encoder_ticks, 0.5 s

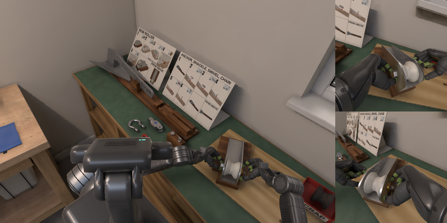R joints 55 29 -51 82 78 -56 23, 549 -30 93, -26 56 -79, 91 41 0, 33, tips 15 12 124, 15 77 125, 6 43 74, -10 40 65, -22 40 57. L joints 22 23 -31 117 13 -63 85, 508 59 86, 31 -70 -64, -91 -41 0, 9, tips 17 -31 124, 15 -63 125, 7 -46 63, -11 -43 55, -22 -42 50. Torso joints 296. Base. Camera -58 -176 941, 51 52 -69, 72 -69 1
2677,2374,1465,2984,2939,1412,2309,33,15,12,124,15,77,125,6,43,74,-10,40,65,-22,40,57,2295,2311,1692,3374,2195,1336,3011,9,17,-31,124,15,-63,125,7,-46,63,-11,-43,55,-22,-42,50,296,0,0,2048

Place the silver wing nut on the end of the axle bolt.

2731,2394,1437,3017,2855,1379,2305,25,16,19,125,15,75,125,6,43,75,-10,40,66,-21,39,60,2295,2311,1692,3374,2195,1336,3012,0,20,-61,111,21,-35,113,7,-46,63,-11,-44,55,-22,-42,50,296,0,0,2048
